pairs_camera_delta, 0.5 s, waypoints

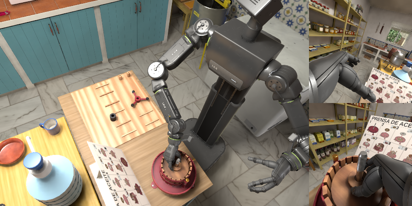R 106 307 1041, 33 80 50, -69 56 -45, 29, tips 11 10 104, 12 65 105, 5 38 52, -9 36 47, -18 35 42. L 321 228 704, -88 9 47, 28 -69 67, 81, tips 13 10 103, 18 -89 104, 3 -89 105, -11 -90 102, -24 -88 86. Base. Camera 1960, 6 -58 -81

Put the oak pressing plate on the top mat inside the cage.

R: position x=+0 y=+0 z=+1 grip=+7 thumb thumb_x=+0 thumb_y=-6 thumb_z=+0 index index_x=+0 index_y=+7 index_z=+0 middle middle_x=+0 middle_y=+0 middle_z=+2 ring ring_x=+0 ring_y=+0 ring_z=+1 little little_x=+0 little_y=+0 little_z=+1 | L: position x=+0 y=+0 z=+0 rotation rx=-0.1 ry=+0.0 rz=+0.0 | base forward=+0 left=+0 turn_left=+0.0
